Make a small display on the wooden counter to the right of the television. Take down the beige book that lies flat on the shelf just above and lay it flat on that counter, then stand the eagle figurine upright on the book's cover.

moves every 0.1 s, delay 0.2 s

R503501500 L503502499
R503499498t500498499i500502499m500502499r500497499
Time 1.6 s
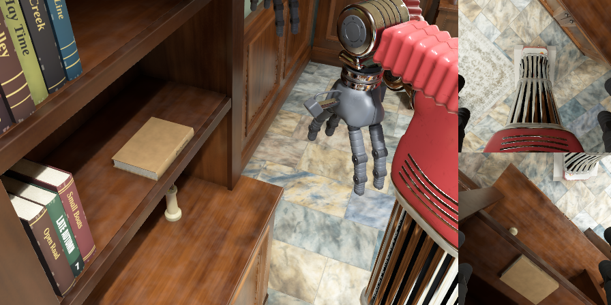C540 R524602500500600501537501407126t518426647i518574647m482574647r482426647e598564542 L548618392500600499462501593126t518574647i518426647m482426647r482574647e606571328

Rt500490495i500510495m500510495r500490495 L503500499
Rt500481488i500520489m500520489r500480489
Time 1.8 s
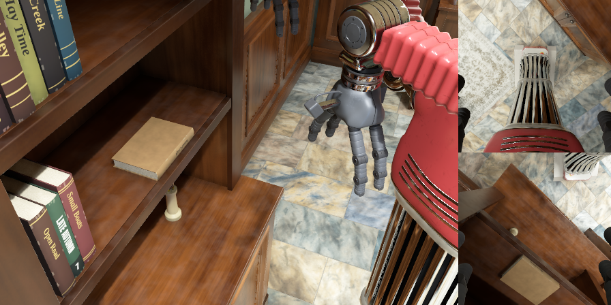C540 R524602500500600501537501407126t518426647i518574647m482574647r482426647e598564542 L548618392500600499462501593126t518574647i518426647m482426647r482574647e606571328

Rt500476483i500525484m500525484r500476484
Rt500481485i500520486m500520486r500480486
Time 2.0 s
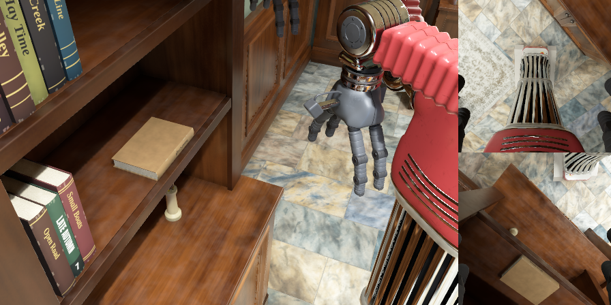C540 R524602500500600501537501407126t518417642i518582643m482582643r482418643e598564542 L548618392500600499462501593126t518574647i518426647m482426647r482574647e606571328

Rt500490491
hold
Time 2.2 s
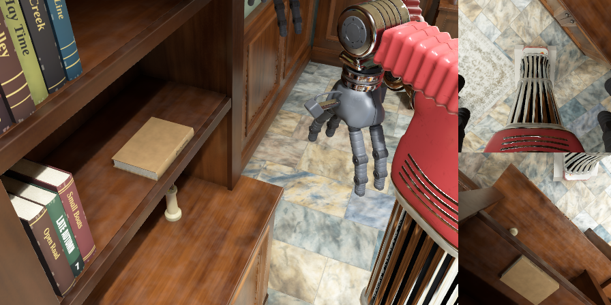C540 R524602500500600501537501407126t518402631i518597633m482597633r482403633e598564542 L548618392500600499462501593126t518574647i518426647m482426647r482574647e606571328

Rr500498498
hold
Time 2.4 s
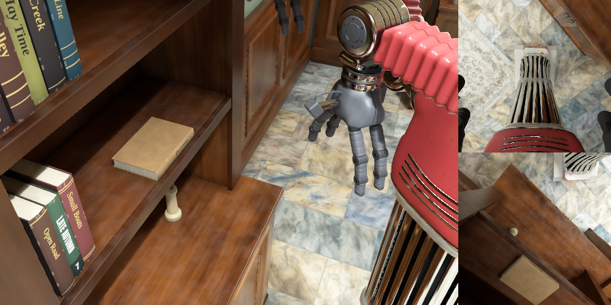C540 R524602500500600501537501407126t518399627i518601629m482601629r482399629e598564542 L548618392500600499462501593126t518574647i518426647m482426647r482574647e606571328

R503503499500499501500t500504503i500496503m500496503r500504503
R502508501501497501500t500505504i500495504m500495504r500506504
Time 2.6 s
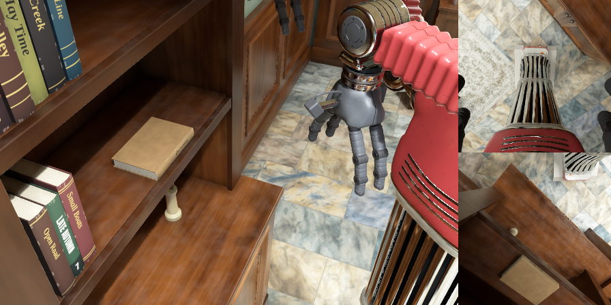C540 R524602500500600501537501407126t518399627i518602629m482602629r482398629e598564542 L548618392500600499462501593126t518574647i518426647m482426647r482574647e606571328

R501517505502494502500i500495503m500495503
R499528508502491503500t500504503i500496502m500496502r500505502
